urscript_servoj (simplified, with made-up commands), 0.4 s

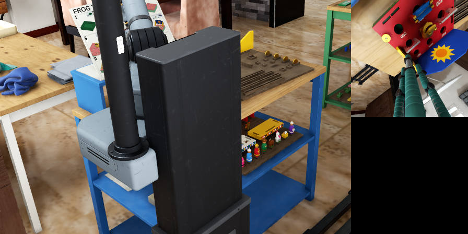R joints 37 -8 54 71 -43 84 -53, 484 -359 193, -36 -14 -92, 15 -98 9, 38. Torso joints 854. Base. Camera -748 606 816, 68 -57 -46, -67 -74 -8
servoj([0.6469, -0.1438, 0.9447, 1.2405, -0.7422, 1.4698, -0.9193])
rq_move(180)
set_torso([0.854])
set_base([0.000, 0.000, 0.0000])

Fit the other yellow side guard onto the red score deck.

servoj([0.6469, -0.1435, 0.9450, 1.2393, -0.7444, 1.4704, -0.9200])
rq_move(120)
